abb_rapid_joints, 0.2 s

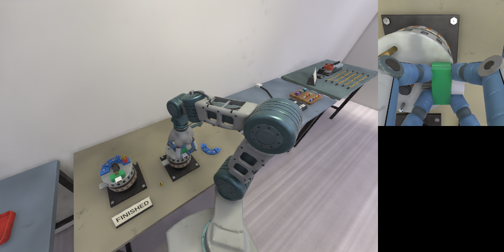R joints 30 -63 -14 125 0 68 -117, 413 58 156, 0 0 -100, -87 49 0, 32, tips 0 -25 155, 26 0 156, 0 26 156, -25 0 156. Torso joints 515. Base. Camera 17 139 693, 71 -21 -68, -28 -96 0
MoveAbsJ [29.6,-63.2,-13.6,125.4,-0.2,68.3,-116.8], vmax, fine, tool0;
g_MoveTo 32.4;
Set_thumb [0.0,-25.0,155.2];
Set_index [26.5,0.0,156.4];
Set_middle [0.0,26.4,156.3];
Set_ring [-24.9,0.0,155.9];
Set_torso [514.8];
Set_base [0.0,0.0,0.0];

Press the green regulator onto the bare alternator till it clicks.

MoveAbsJ [29.5,-63.4,-13.8,125.8,0.2,68.1,-116.8], vmax, fine, tool0;
g_MoveTo 17.5;
Set_thumb [0.0,-5.4,145.5];
Set_index [-8.5,0.0,136.4];
Set_middle [0.0,-7.7,136.5];
Set_ring [7.8,0.0,136.2];
Set_torso [513.6];
